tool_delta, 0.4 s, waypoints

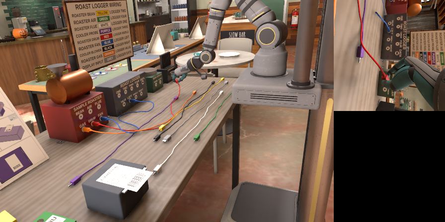R 21 369 1322, -27 74 62, -96 -16 -22, 4, tips 12 27 104, 13 49 105, 6 37 54. Base. Camera 448, -3 37 93, 100 8 0

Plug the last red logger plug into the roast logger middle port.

R535555483477504469496t501507498i500494498m500500500 B500500500
